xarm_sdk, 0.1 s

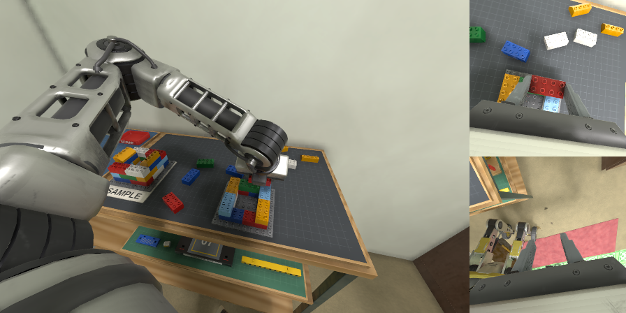R 343 -320 184, 0 0 -100, 33 -94 0, 48. L 430 166 96, 51 18 -84, 33 -94 0, 62. Base. Camera 113 47 407, 67 44 -59, 55 -84 0
right.set_servo_cartesian([343.1, -320.5, 183.5, 179.8, -0.1, 19.4])
right.set_gripper_position(374)
left.set_servo_cartesian([430.4, 166.4, 95.9, -179.7, -33.0, 19.1])
left.set_gripper_position(482)
base.move(0.0, 0.0, 0.0)

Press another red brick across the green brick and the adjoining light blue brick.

right.set_servo_cartesian([343.1, -320.5, 184.0, 179.9, -0.1, 19.4])
left.set_servo_cartesian([428.2, 162.6, 95.9, -179.8, -32.9, 19.0])
left.set_gripper_position(406)
base.move(0.0, 0.1, 0.0)
